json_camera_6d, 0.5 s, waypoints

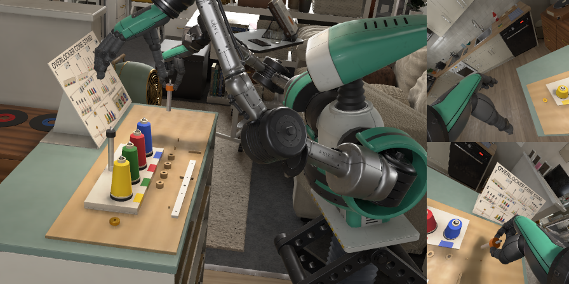R -132 -174 1627, -8 90 42, -92 -23 31, 10, tips 15 28 124, 17 62 125, 6 44 63, -10 41 57, -22 42 51. L -156 -138 1038, -8 90 43, 99 1 17, 96, tips 15 12 123, 21 -106 124, 4 -106 125, -13 -107 122, -28 -104 102. Base. Camera 1627, 8 -90 -43
{"right": {"position": [-0.132, -0.174, 1.627], "rotation": [-0.378, 0.360, -0.853, -0.922, -0.230, 0.312], "gripper": 0.010, "thumb": [0.015, 0.028, 0.124], "index": [0.017, 0.062, 0.125], "middle": [0.006, 0.044, 0.063], "ring": [-0.010, 0.041, 0.057], "little": [-0.022, 0.042, 0.051]}, "left": {"position": [-0.156, -0.138, 1.038], "rotation": [-0.149, -0.438, 0.887, 0.985, 0.009, 0.170], "gripper": 0.096, "thumb": [0.015, 0.012, 0.123], "index": [0.021, -0.106, 0.124], "middle": [0.004, -0.106, 0.125], "ring": [-0.013, -0.107, 0.122], "little": [-0.028, -0.104, 0.102]}, "base": [0.000, 0.000, 0.000]}

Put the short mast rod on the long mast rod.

{"right": {"position": [-0.185, -0.168, 1.533], "rotation": [-0.184, 0.402, -0.897, -0.979, -0.153, 0.132], "gripper": 0.000, "thumb": [0.017, 0.047, 0.118], "index": [0.019, 0.043, 0.118], "middle": [0.006, 0.045, 0.063], "ring": [-0.010, 0.043, 0.056], "little": [-0.021, 0.042, 0.051]}, "left": {"position": [-0.156, -0.137, 1.038], "rotation": [-0.149, -0.438, 0.886, 0.986, 0.008, 0.169], "gripper": 0.096, "thumb": [0.015, 0.012, 0.123], "index": [0.021, -0.106, 0.124], "middle": [0.004, -0.106, 0.125], "ring": [-0.013, -0.107, 0.122], "little": [-0.028, -0.104, 0.102]}, "base": [0.000, 0.000, 0.000]}
